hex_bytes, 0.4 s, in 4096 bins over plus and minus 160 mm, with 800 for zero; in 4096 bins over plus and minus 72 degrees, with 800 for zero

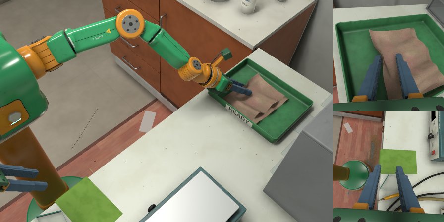R -275 644 282, 44 84 31, 67 -8 -74, 30. L 251 779 650, 79 58 18, 39 -25 -89, 29. Camera 802, 0 81 59, 100 -1 0

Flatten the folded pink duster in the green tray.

8058068068008008009F08B07FA80F82B7FB84A9FE
